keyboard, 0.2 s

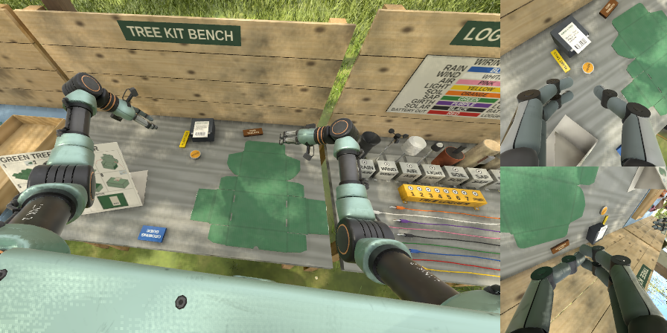R 131 590 516, -67 61 41, -73 -63 -25, 0, tips 0 -6 144, 12 2 146, -12 2 146. L -391 554 572, 38 87 31, 70 -6 -71, 30, tips 0 24 145, 12 -23 147, -12 -23 147. Base. Head 7 56. Camera 836, 0 83 55, 100 0 0

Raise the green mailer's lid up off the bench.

L> d52 f10 w11 k3 q7 l7 x1
